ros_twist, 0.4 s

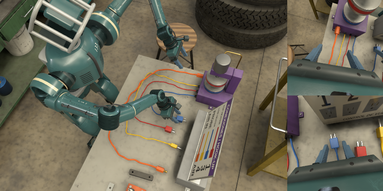R 559 58 35, 53 10 -84, 20 -98 0, 44. L 461 333 149, 53 7 -84, 14 -99 0, 80. Base. Camera 716 -506 1260, -27 42 -86, 88 47 -4

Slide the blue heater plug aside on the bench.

right_twist: {linear: {x: 0.026, y: 0.005, z: -0.037}, angular: {x: 0.00, y: 0.01, z: 0.00}}
right_gripper: {position: 0.000}
left_twist: {linear: {x: 0.000, y: 0.000, z: 0.000}, angular: {x: 0.00, y: 0.00, z: 0.00}}
left_gripper: {position: 0.080}
cmd_vel: {linear: {x: 0.000, y: 0.000}, angular: {z: 0.000}}
